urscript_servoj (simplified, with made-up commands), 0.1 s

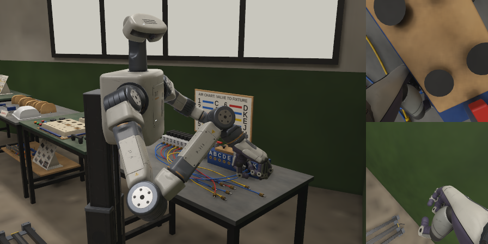R joints 27 38 -14 127 34 -103 32, 501 -255 317, 0 0 -100, 100 0 0, 16, tips 17 25 106, 17 69 108, 6 44 74, -10 41 66, -22 40 60. L joints 18 66 -44 68 85 -48 140, 494 552 33, 70 -36 -62, 53 -32 79, 1, tips 19 -35 105, 19 -58 108, 7 -45 63, -11 -43 56, -22 -42 51. Torso joints 885. Base. Camera 479 -1259 728, -19 96 -22, 98 20 0
right: servoj([0.4755, 0.6574, -0.2384, 2.2223, 0.5910, -1.8045, 0.5620])
right: rq_move(213)
right: set_thumb([0.017, 0.025, 0.106])
right: set_index([0.017, 0.069, 0.108])
right: set_middle([0.006, 0.044, 0.074])
right: set_ring([-0.010, 0.041, 0.066])
right: set_little([-0.022, 0.040, 0.060])
left: servoj([0.3194, 1.1525, -0.7604, 1.1876, 1.4764, -0.8329, 2.4406])
left: rq_move(252)
left: set_thumb([0.019, -0.035, 0.105])
left: set_index([0.019, -0.058, 0.108])
left: set_middle([0.007, -0.045, 0.063])
left: set_ring([-0.011, -0.043, 0.056])
left: set_little([-0.022, -0.042, 0.051])
set_torso([0.885])
set_base([0.000, 0.000, 0.0000])

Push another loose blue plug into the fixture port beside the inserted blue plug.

right: servoj([0.4725, 0.6592, -0.2352, 2.2249, 0.5927, -1.8039, 0.5620])
right: rq_move(212)
right: set_middle([0.006, 0.044, 0.075])
left: servoj([0.3295, 1.1504, -0.7646, 1.1803, 1.4716, -0.8559, 2.4513])
left: rq_move(255)
left: set_thumb([0.022, -0.058, 0.091])
left: set_index([0.024, -0.034, 0.088])
left: set_middle([0.007, -0.044, 0.063])
left: set_little([-0.021, -0.041, 0.051])
set_base([0.000, 0.000, -0.0004])
